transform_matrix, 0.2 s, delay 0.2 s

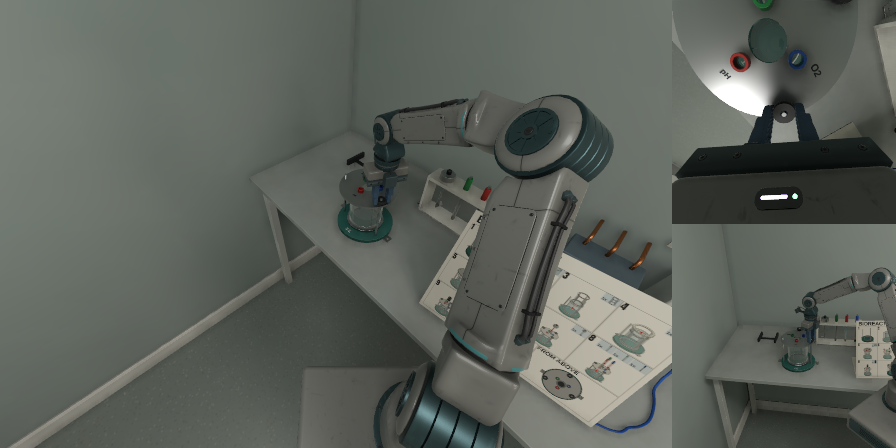R 601 21 182, 0 -1 -100, 24 -97 1, 28. Base. Camera 2 151 733, 67 0 -74, 1 -100 0
matrix: 0.971 0.239 0.001 0.601 0.239 -0.971 -0.013 0.021 -0.002 0.013 -1.000 0.182; gripper: 0.028
base: 0.000 0.000 0.000

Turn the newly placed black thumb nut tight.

matrix: 0.998 -0.056 0.006 0.601 -0.056 -0.998 -0.014 0.020 0.007 0.013 -1.000 0.182; gripper: 0.020
